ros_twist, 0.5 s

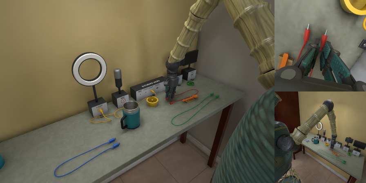R 659 -494 33, 1 0 -100, 98 -18 1, 11. Base. Camera 162 316 624, 61 -61 -51, -72 -69 -4

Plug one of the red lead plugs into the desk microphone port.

twist: {linear: {x: 0.039, y: 0.103, z: 0.133}, angular: {x: -0.01, y: 0.00, z: -0.81}}
gripper: {position: 0.000}
cmd_vel: {linear: {x: 0.000, y: 0.000}, angular: {z: 0.000}}
